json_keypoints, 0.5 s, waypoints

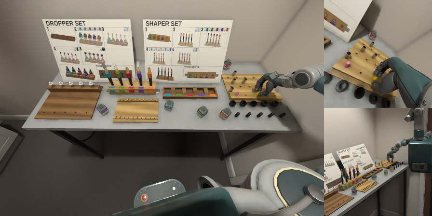R 403 -594 53, 0 0 -100, 94 -35 0, 18, tips 15 31 124, 24 64 125, 6 64 125, -10 40 66, -21 39 59. Base. Camera 119 -24 537, 54 -13 -83, -25 -97 0
{"arm": {"points": [403.2, -594.1, 172.8, 385.4, -587.3, 52.8, 420.6, -600.4, 52.7], "thumb": [15.3, 31.1, 124.2], "index": [23.6, 63.7, 125.2], "middle": [6.1, 63.8, 125.1], "ring": [-10.2, 40.0, 65.7], "little": [-21.0, 39.0, 59.2]}, "base": [0.0, 0.0, 0.000]}

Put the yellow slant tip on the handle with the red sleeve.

{"arm": {"points": [403.3, -594.2, 154.7, 386.8, -587.8, 34.7, 419.8, -600.1, 34.7], "thumb": [15.4, 31.8, 123.8], "index": [23.6, 62.4, 124.7], "middle": [6.1, 62.5, 124.6], "ring": [-9.8, 40.0, 65.8], "little": [-21.3, 39.0, 59.8]}, "base": [0.1, 0.1, 0.000]}
